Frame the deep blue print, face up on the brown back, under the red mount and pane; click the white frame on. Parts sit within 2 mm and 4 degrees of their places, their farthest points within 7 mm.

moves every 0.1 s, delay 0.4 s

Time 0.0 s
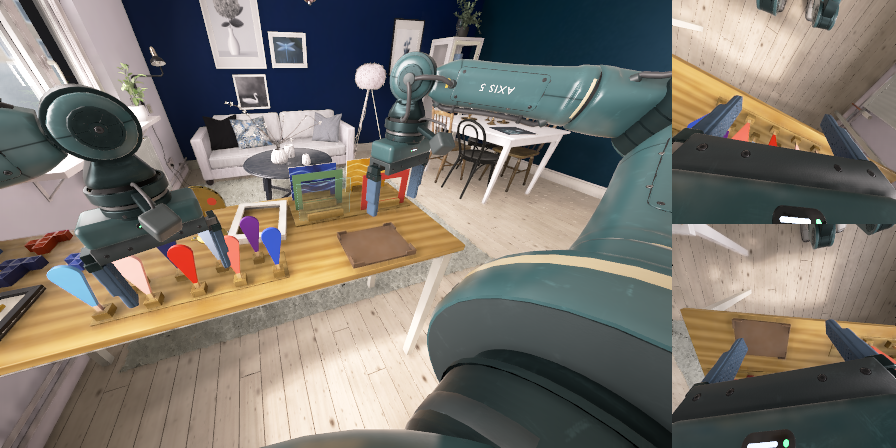C535 R529556350500600500419500441110e594510315 L442564307499600500420499440110e395520249 E463535

hold
R500498500 L500498500
R500491500e500491500 L500491500e500491500
R500483500e500482500 L500483500e500482500
R500476500e500477500 L500476500e500477500
R500472500e499475499 L500473500e501476500
R500475500e499477499 L500475500e501477500
R500479500e500480500 L500479500e500480500
R500482500e501481501 L500481500e500481500
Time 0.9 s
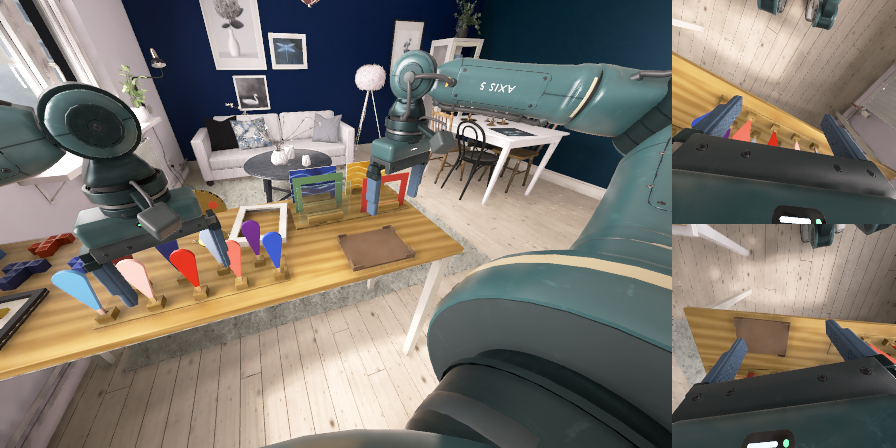C535 R529555350500600500419500441110e594510315 L442563307499600500420499440110e395520249 E463535

R500480500e500479500 L500480500e500479500
R500481500e500480500 L500481500e500480500
R500484500e501482501 L500485500e499482500
R500492500e501489501 L500492500e499489500
hold
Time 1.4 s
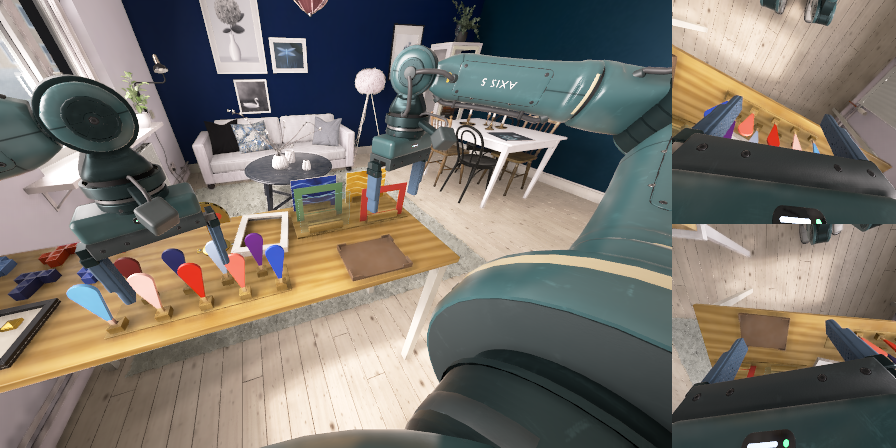C535 R529554350500600500419500441110e594509315 L442562307500600500420499440110e396520249 E463535

hold
hold
hold
hold
B502499496
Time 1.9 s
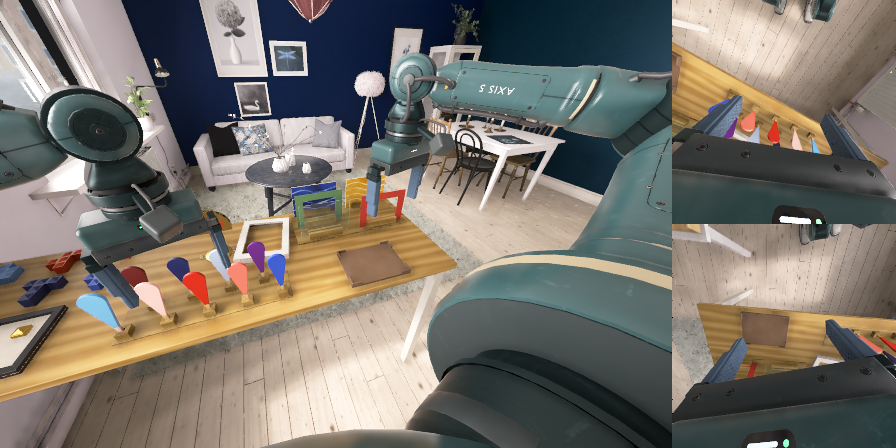C535 R529556350500600500419500441110e594510315 L442564307499600500420499440110e395520249 E463535

B506498489
B511495479
B516493470
B520491461
B524489453
B527487445
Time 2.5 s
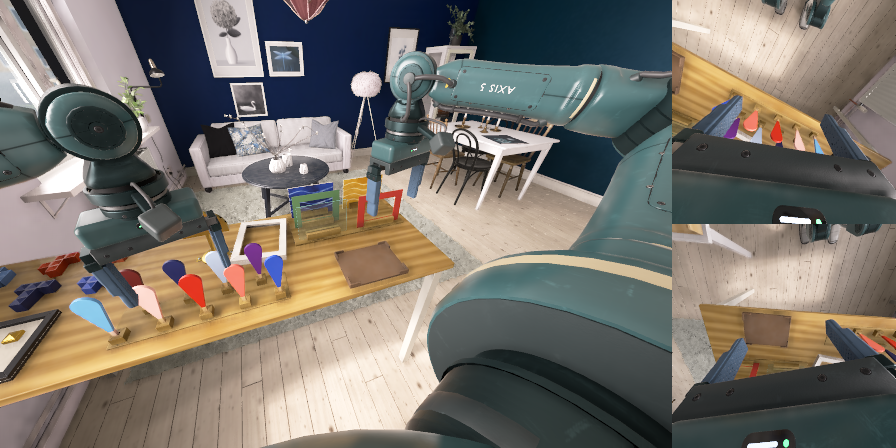C535 R529555350500600500419500441110e594510315 L442564307500600500420500440110e395520250 E463535

B531486438
B534484432
B537482427
B539481424
B541480419
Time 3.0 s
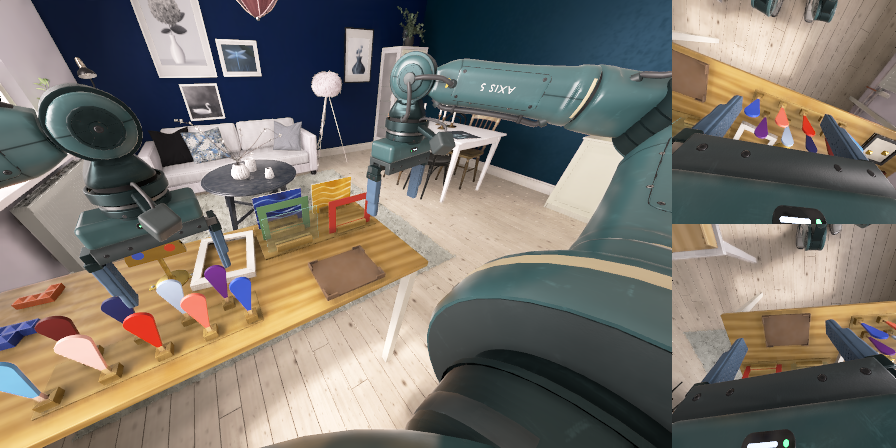C535 R529555350500600500419500441110e594510315 L442564307500600500420499440110e395520250 E463535

B541480417
B541479417
B542479416
B542479416
B542480417
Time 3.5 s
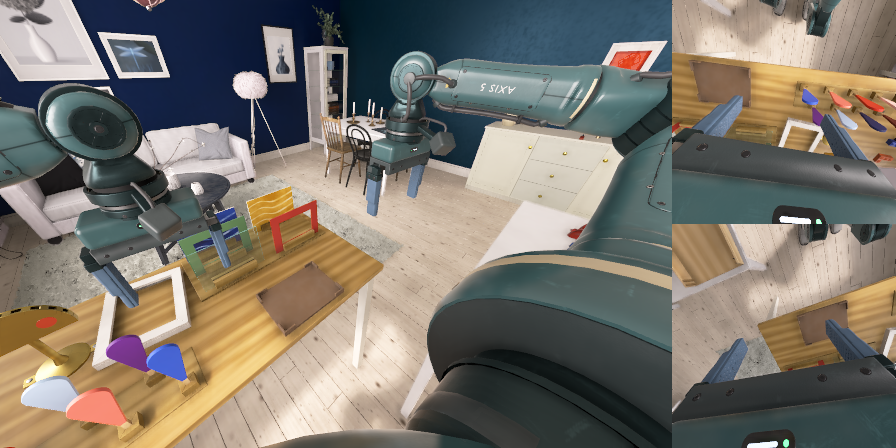C535 R529555350500600500419500441110e595510315 L442564307500600500420499440110e396520249 E463535

B540480420
B538481424
B536482428
B533484434
B530486441
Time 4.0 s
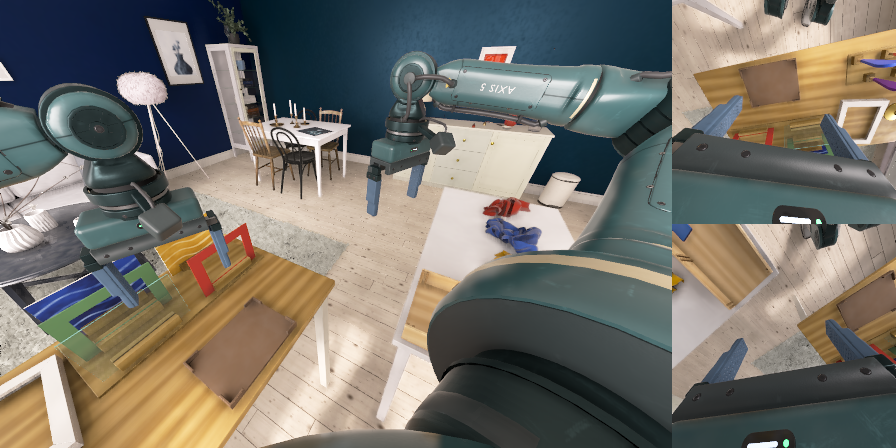C535 R529555350500600500419500441110e595510315 L442564307500600500420499440110e396520249 E463535

B526488448
B522490456
B518492464
B514494473
B509496481
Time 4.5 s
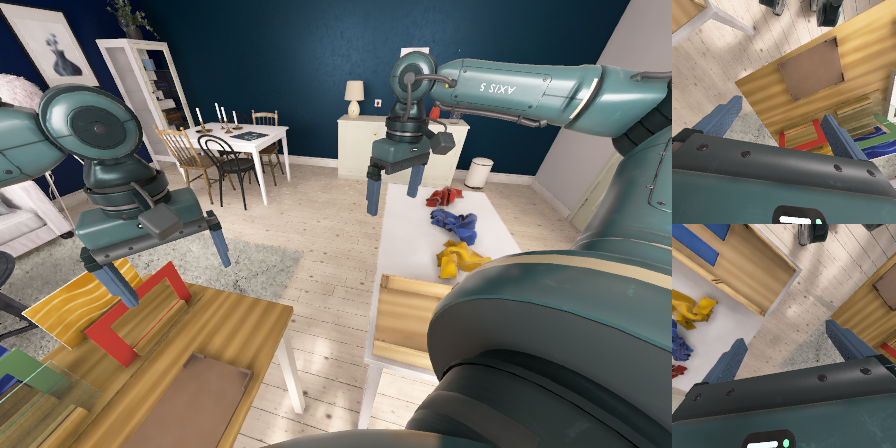C535 R529555350500600500419500441110e593510315 L442564307499600500420499440110e395520246 E463535

B505498491
hold
hold
hold
hold
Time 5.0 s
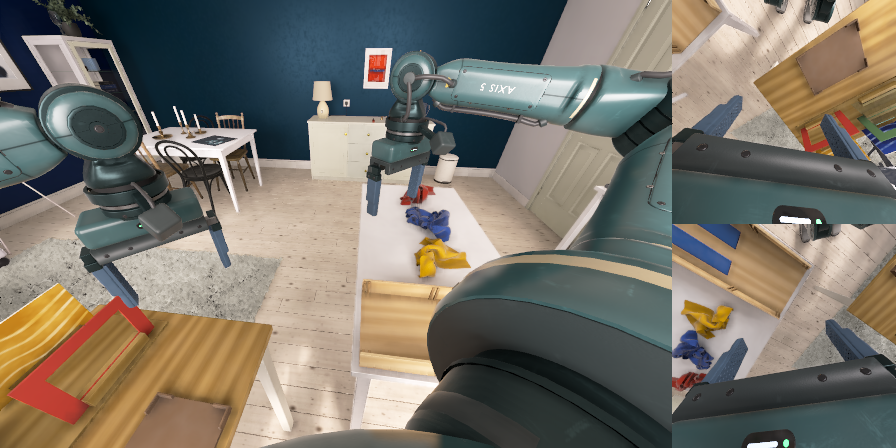C535 R529555350500600500419500441110e594510315 L442564307499600500420499440110e395520249 E463535

hold
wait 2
E510500
E532501
E564503
E597504
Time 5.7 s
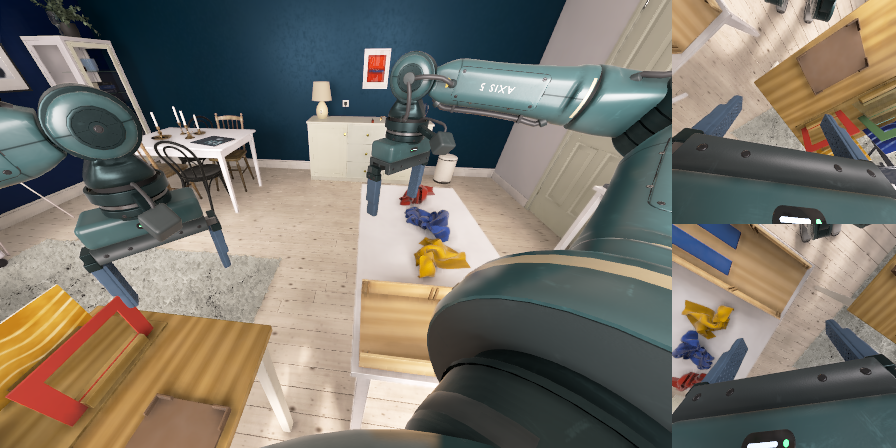C535 R529555350500600500419500441110e594510315 L442564307499600500420499440110e395520249 E463535

E625505
E644506
E653506
E650506
E636506
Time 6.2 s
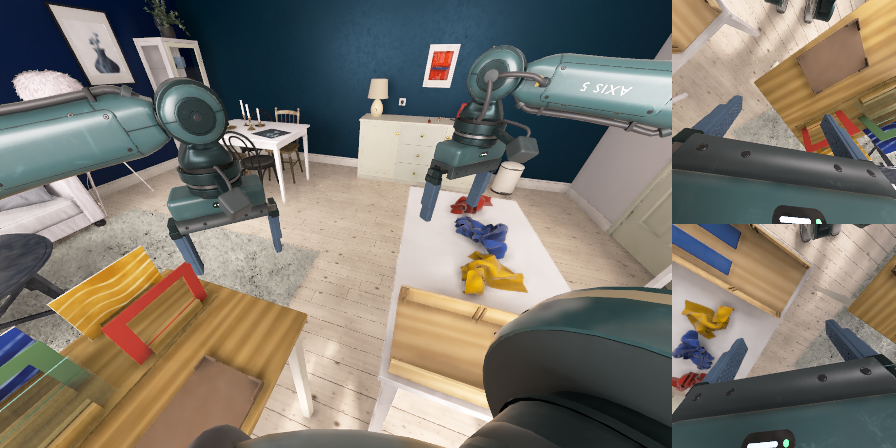C536 R569555333500600500404500472110e618510277 L472563321499600500404499470110e409520284 E483536

E612505
E579503
hold
hold
hold
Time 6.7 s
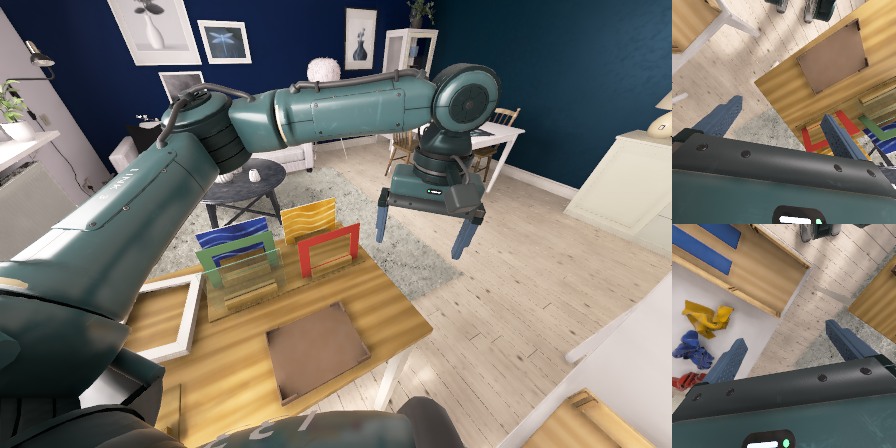C538 R621554257500600500411500545110e619509183 L543563315500600500410499544110e471519331 E526538

hold
hold
hold
hold
L496501504500501500500
L491503509500502500460
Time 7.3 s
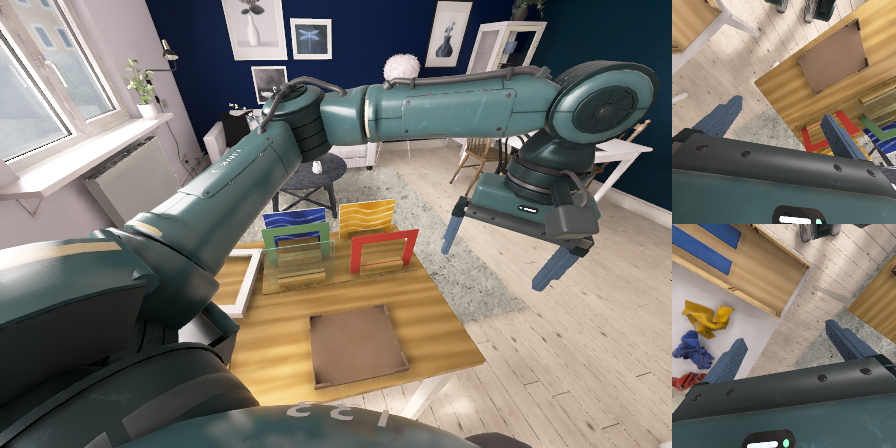C538 R624554238500600500419500558110e611509165 L556563307500600500418499557110e487519334 E535538

L483507518500504500460
L476510526500506500460
L470512533500507500460
L466513537500508500460
L464513538500509500460e458509510
L464513539500509500465
L464513538500508500500
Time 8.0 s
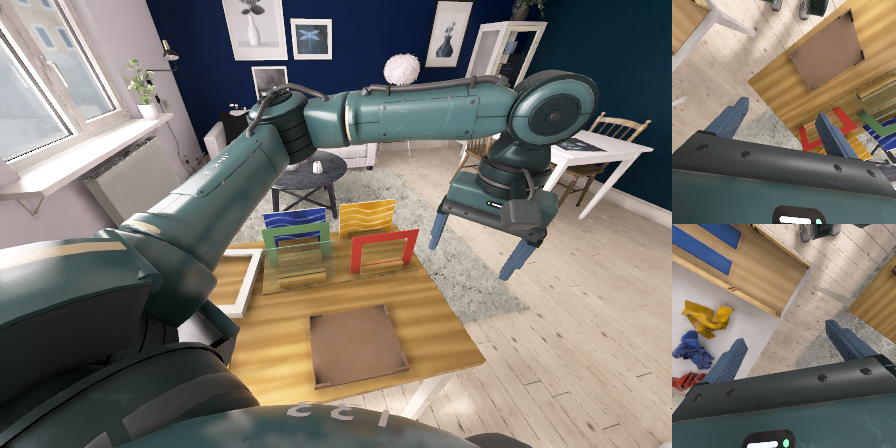C538 R624554238500600500419500558110e611509165 L548566316500600500422500563084e475523339 E535538

L463515539500508501500
L464514539501509501500
L464514539500509500500
L464513539500509500500
L464513538501508500500e470506495
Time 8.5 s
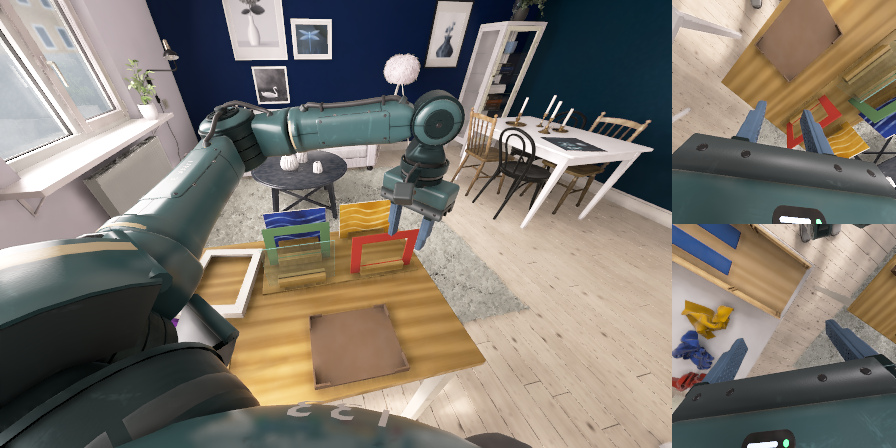C538 R624554238500600500419500558110e611509165 L529573336500600500433500574039e453529343 E535538

L464514539501508500500e472505494
L464514539500509500500e476506494
L464514538500509500500e479506494
L464514538501509500500e481506494
L464514539501509501500e484505494
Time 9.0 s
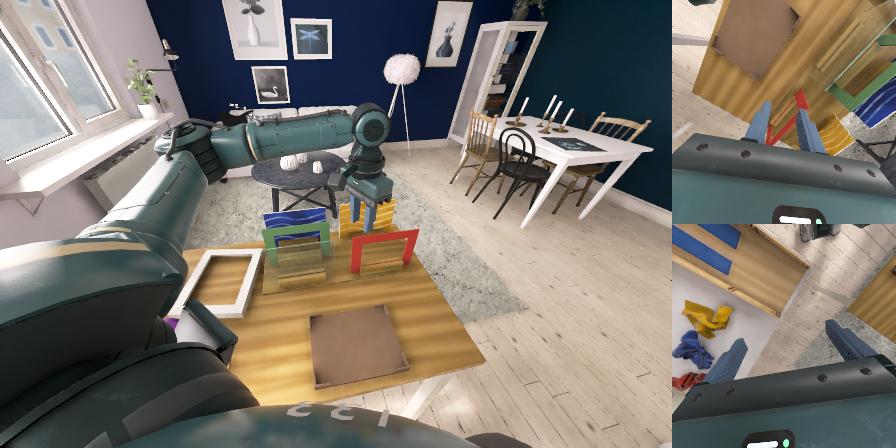C538 R624554238500600500419500558110e611509165 L510580356500600500445500584036e435534341 E535538

L464514539500509501500e488504495
L464513539500509500500
L464513538501509500500
L464514539501509500500
L466513538500508500500
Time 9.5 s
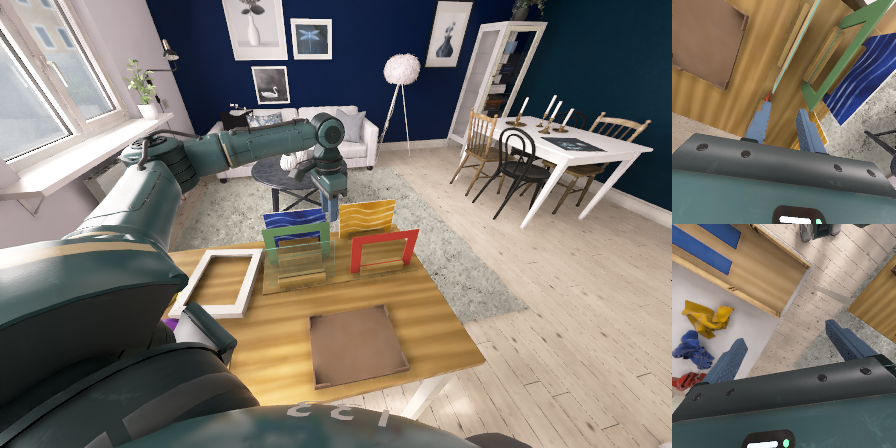C538 R624554238500600500419500558110e611509165 L491588377500600500460500591036e426537338 E535538

L469512535500508500500
L473511529501507501500
L480508521501505501500
L489504513501503500500
L495501507
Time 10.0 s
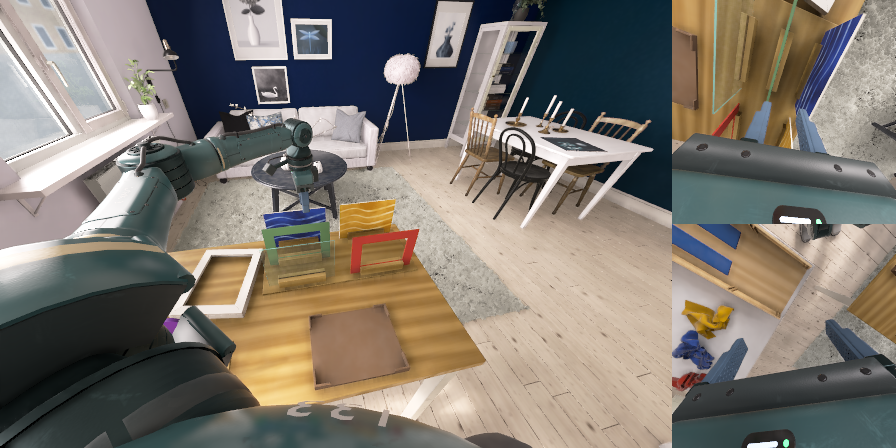C538 R624554238500600500419500558110e611509165 L472595397500600499474501596036e427540338 E535538

hold
L500500500
hold
hold
hold
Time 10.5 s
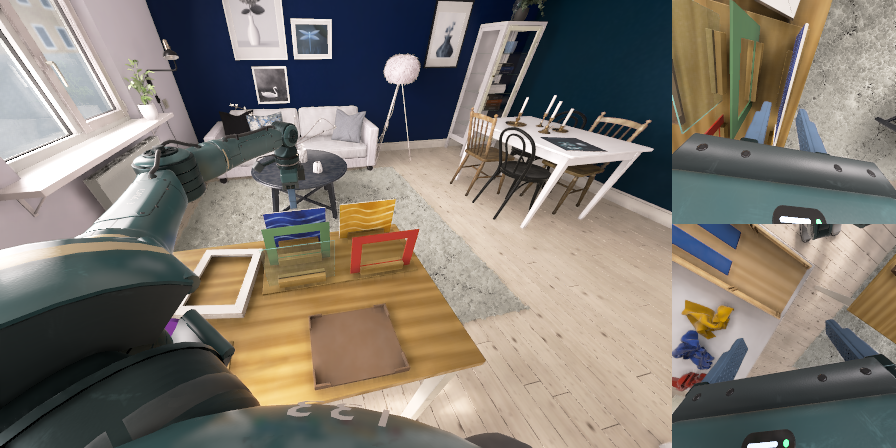C538 R624554238500600500419500558110e611509165 L464598405500600500480500598036e429541339 E535538

hold
L500503500
L500508501
L500515501
L501520501e503504501
L501522501
L501521501500500500480
L500517501
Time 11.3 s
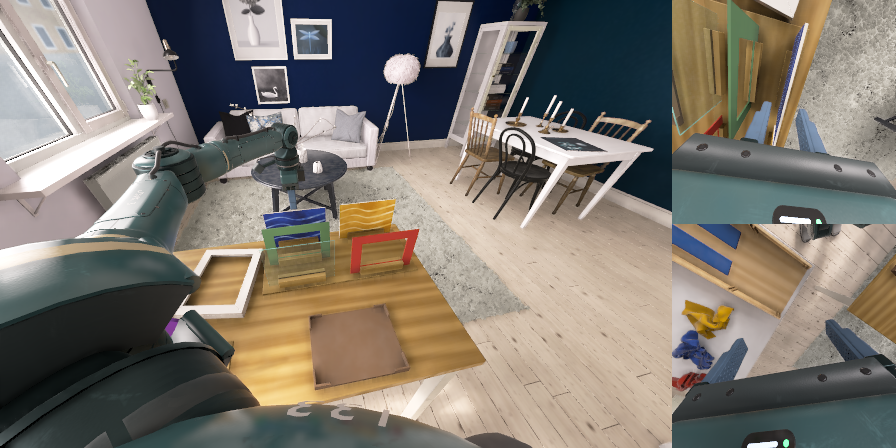C538 R624554238500600500419500558110e611509165 L464601405500600500480500598036e429542339 E535538

L500511501
L500505500
hold
hold
L500500500500500500484
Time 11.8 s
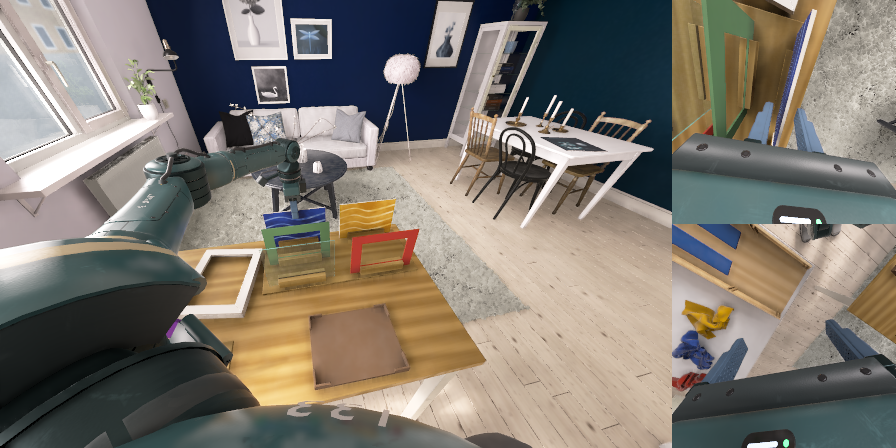C538 R624554238500600500419500558110e611509165 L464610406500600500480500598022e431545340 E535538

hold
hold
hold
hold
hold
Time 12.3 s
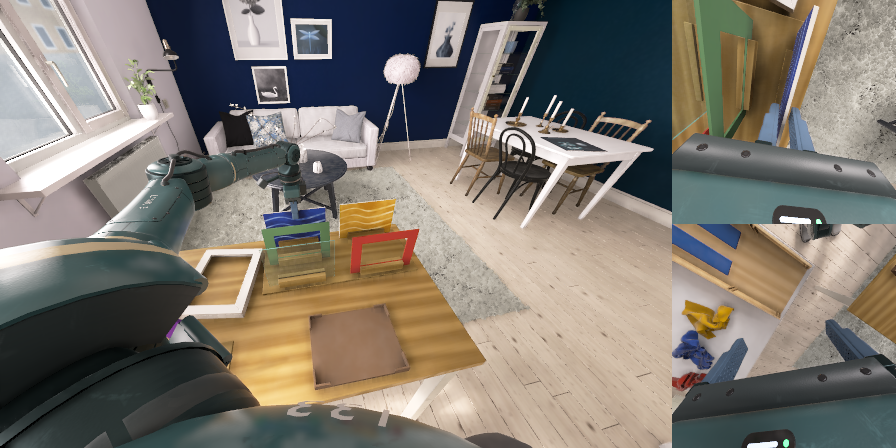C538 R624554238500600500419500558110e611509165 L464611406500600500480500598007e431545340 E535538

L500494500
L500487500
L500475500
L501465499
L502455496
L505450492500500501500
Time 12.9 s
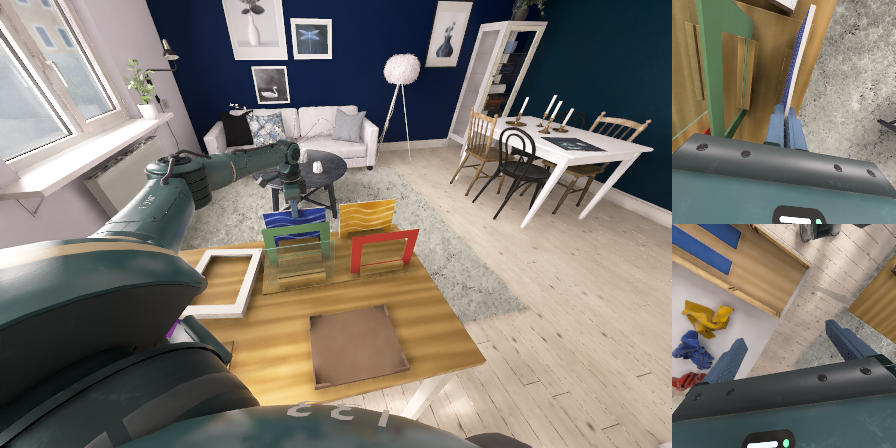C538 R624554238500600500419500558110e611509165 L465608406500600500480500598004e431545339 E535538

L508449487501500501500e492479496
L511451482
L513454477
L516459473
L518466467496500498500
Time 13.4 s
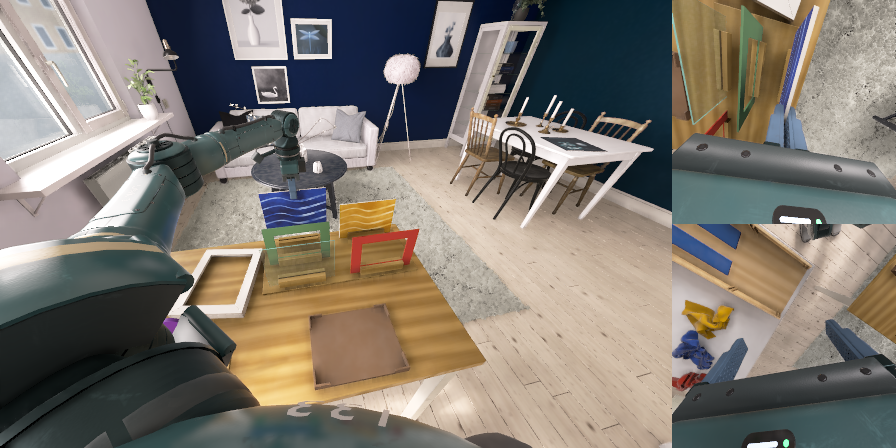C538 R624554238500600500419500558110e611509165 L467583402499600501480498598004e428536339 E535538

L520475462493500497500
L522487457490500496500
L524498453489500496500e495500498
L524509452488500496500
L524516453489500496500
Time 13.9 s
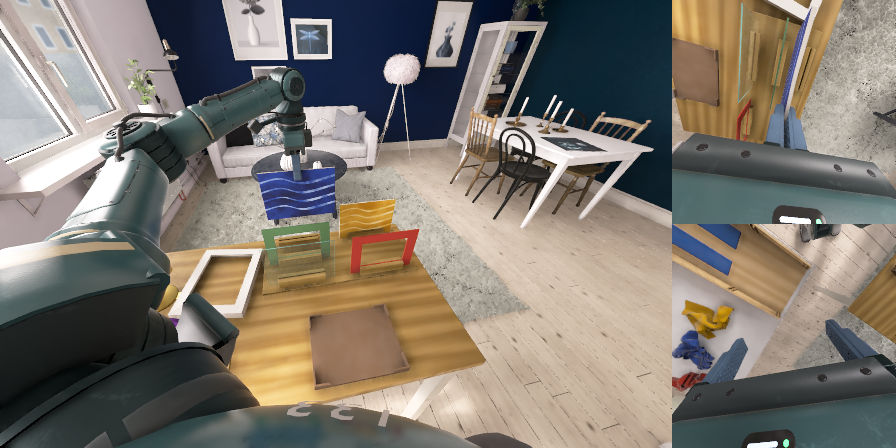C538 R624554238500600500419500558110e611509165 L475566387501600497480503598004e424531337 E535538

L524521453490500496500
L524524453491500496500
L523526455491500496500
L522527456492500497500
L521530457493500498500e500507500
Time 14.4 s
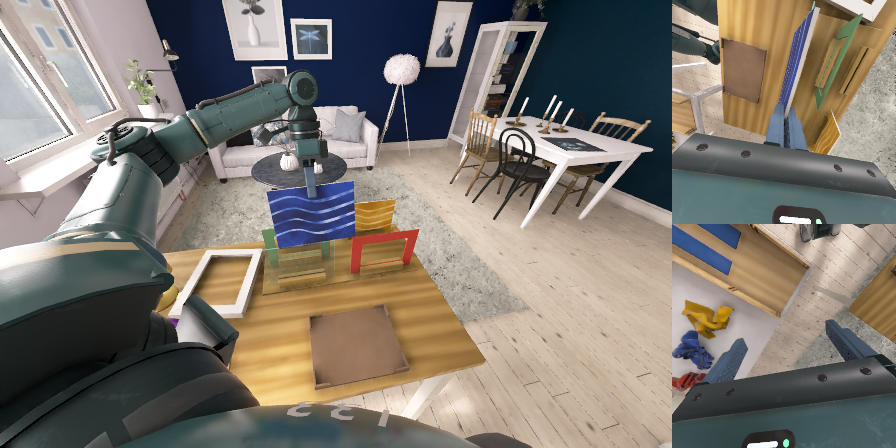C538 R624554238500600500419500558110e611509165 L487570363507598480481521596004e421534336 E535538

L520532458495500498500
L520533459495500498500
L519533460495500498500
L519533461496500498500
L517531464497500498500
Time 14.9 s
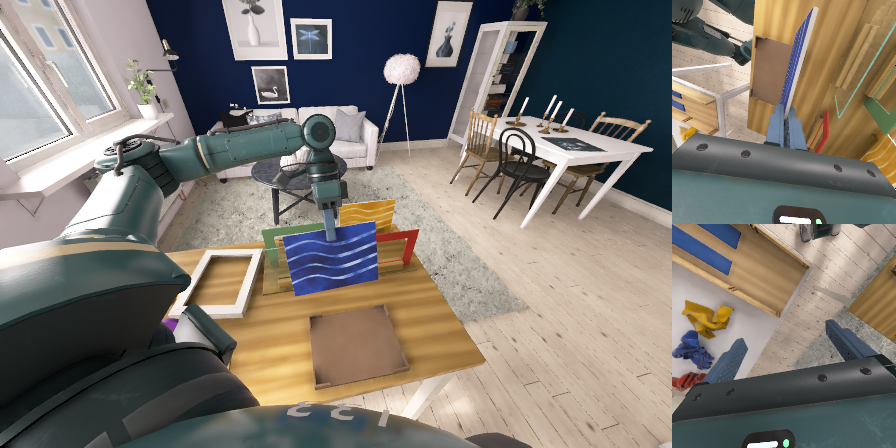C538 R624554238500600500419500558110e611509165 L498585340511594468482534592004e420538335 E535538

L514528470497500498500
L511524478497500499500
L506517487e506505502
L502510494499500500500e502502501
L501505499e501499501
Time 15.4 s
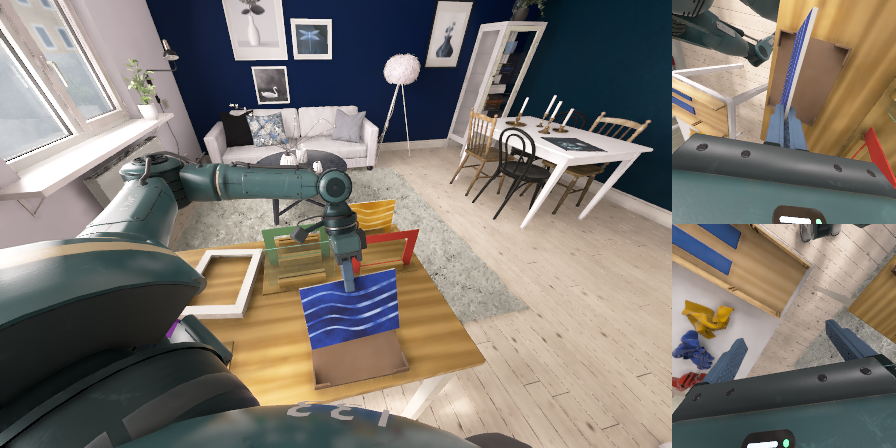C538 R624555238500600500419500558110e611509165 L507601320514591462483540590004e425545337 E535538

hold
hold
hold
hold
hold
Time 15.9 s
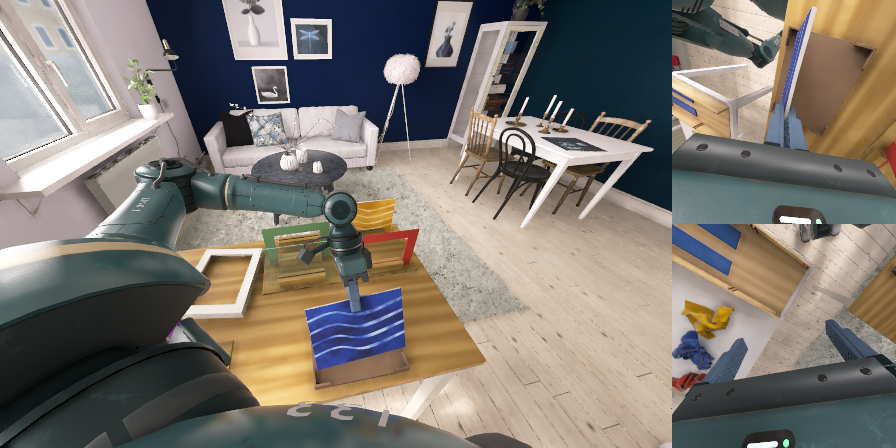C538 R624554238500600500419500558110e611509165 L509606317515590460484542589004e427546338 E535538

hold
L499503499500501499500
L498506497499501499500
L498509498
L500510499
L503509499500501502500
L504506499500502504500
L503503499500502504500
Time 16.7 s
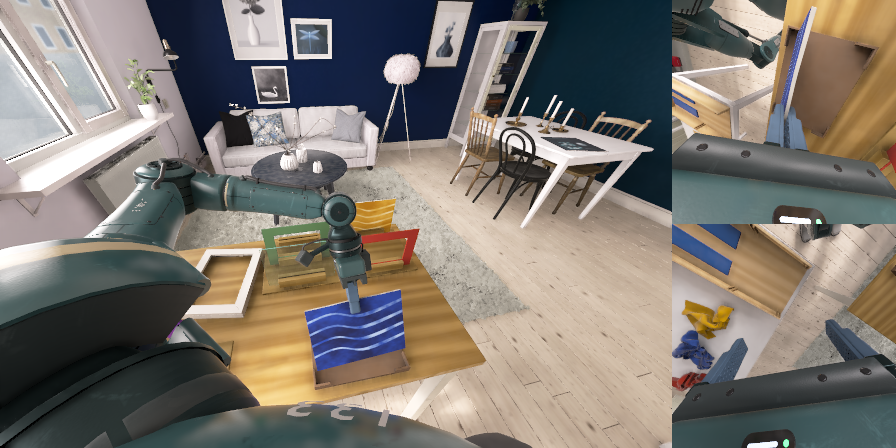C538 R624554238500600500419500558110e611509165 L509609316515590459485543589004e426547338 E535538

L500502499
hold
L498501500499500500500
L501501500499501501500
L502502500499501502500
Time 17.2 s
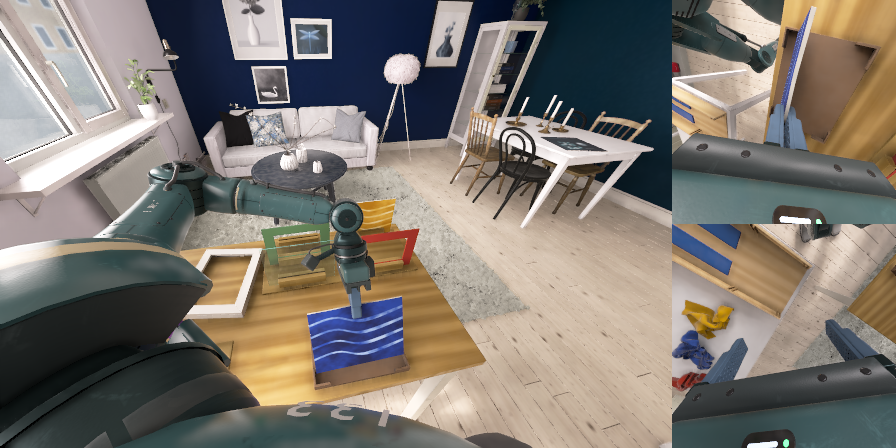C538 R624554238500600500419500558110e611509165 L510611316510590459485543589004e430548339 E535538

L503502499500501502500
L503502499
L502501499500500501500
hold
hold
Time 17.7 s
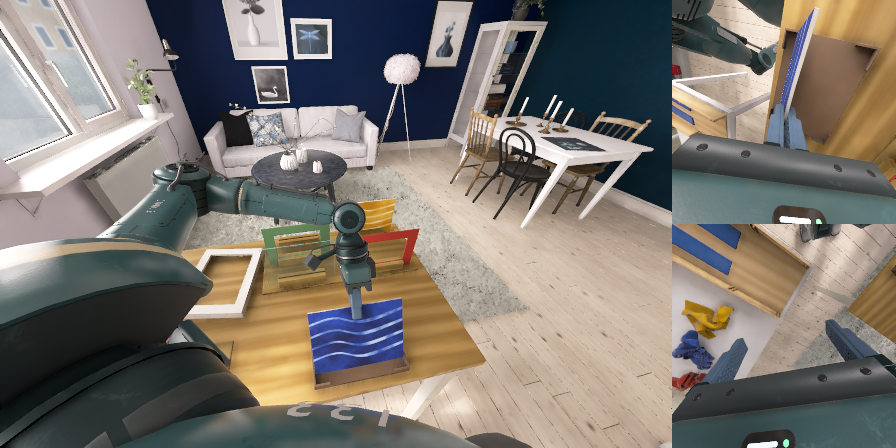C538 R624554238500600500419500558110e611509165 L510612316508590457485543589004e432549340 E535538

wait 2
L500500500500500500540
L500500500500500500540
L500500500500500500540
L500500500500500500540
L500500500500500500540
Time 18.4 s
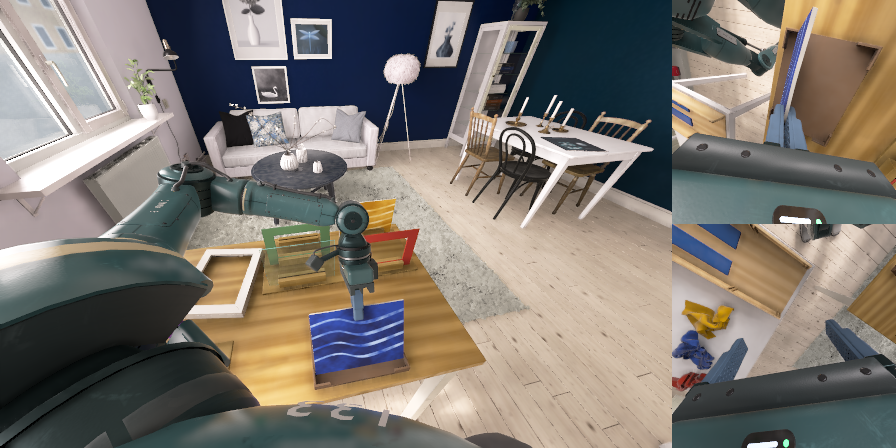C538 R624554238500600500419500558110e611509165 L511612315507590457485543589004e433549340 E535538

L500500500500500500540
L500500500500500500536
hold
hold
hold
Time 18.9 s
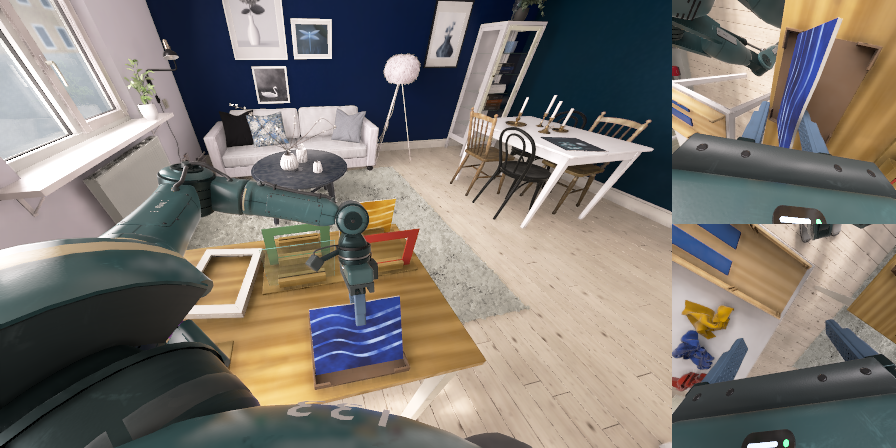C538 R624554238500600500419500558110e611509165 L511612315507590458485543589048e433549340 E535538

hold
hold
L499503502
L499507505
L498512509
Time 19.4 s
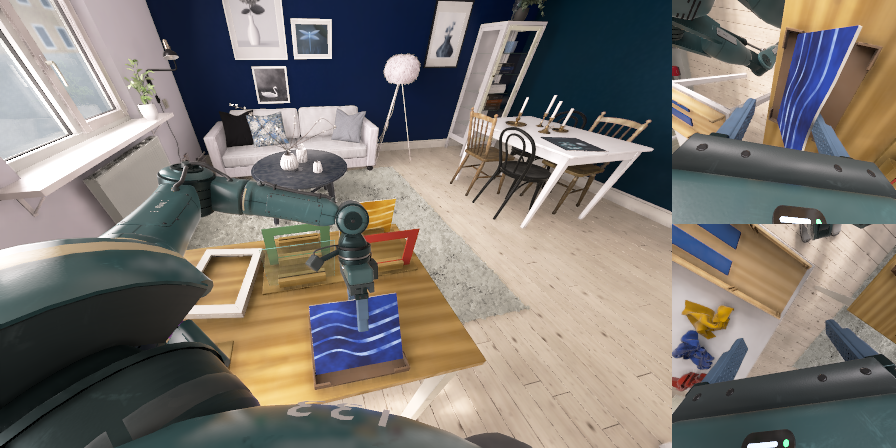C538 R624554238500600500419500558110e611509165 L511612315507590458485543589076e433549340 E535538

L498516512
L498521513
L498524511
L499524507
L499525504
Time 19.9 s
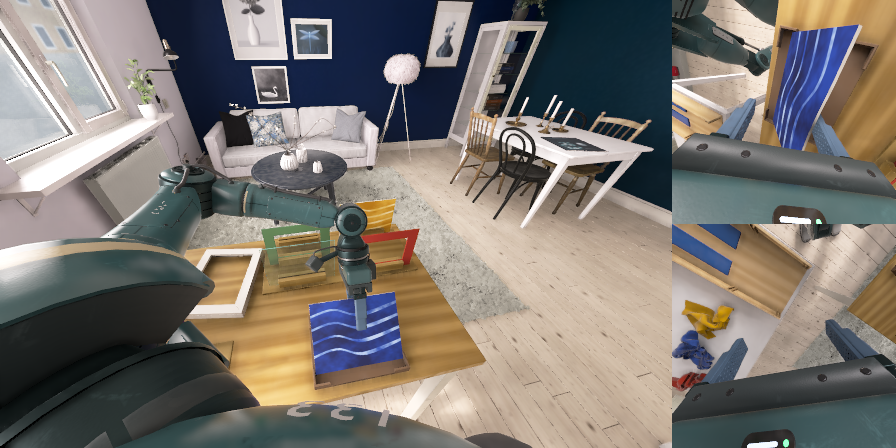C538 R624554238500600500419500558110e611509165 L510617319507590457485543589076e433550340 E535538

L500525503
L500526503
L500522503
L499516504e504503500
L498508506
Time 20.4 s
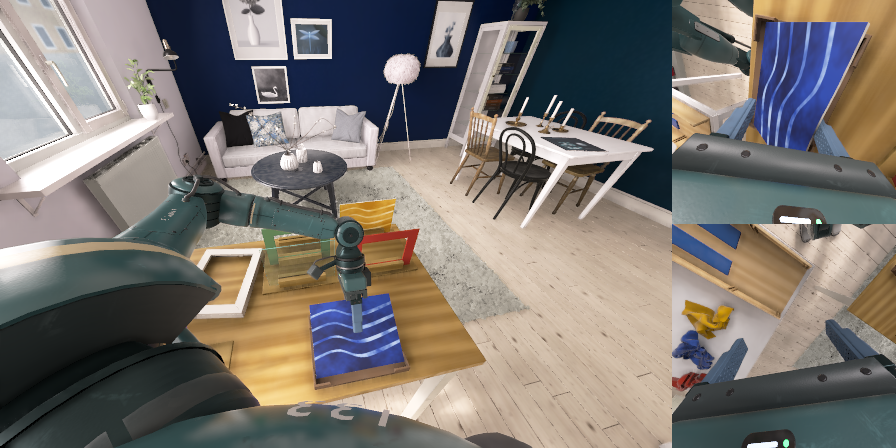C538 R624554238500600500419500558110e611509165 L509630322507590457485543589076e435556339 E535538

L499503508
L499501508
L499499508
L499496507
L499491506
